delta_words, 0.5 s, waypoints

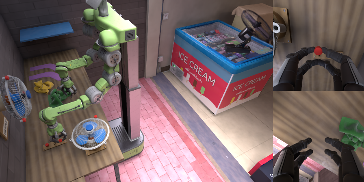R -536 1013 1070, 0 100 0, -91 0 40, 35, tips 19 -25 146, 18 25 146, -18 25 146, -18 -25 146. L -526 1081 695, -1 100 0, -88 -1 -47, 14, tips 18 14 144, 18 -16 145, -18 -5 140, -18 3 140. Base. Camera 1196, 0 68 74, 100 0 0

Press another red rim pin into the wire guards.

R right 0 open 1i500500500m500500500r500500500 L right 33 up 49 near 31 ccw 54 close 14t500459468i500555449m500543460r500458460 B500500500
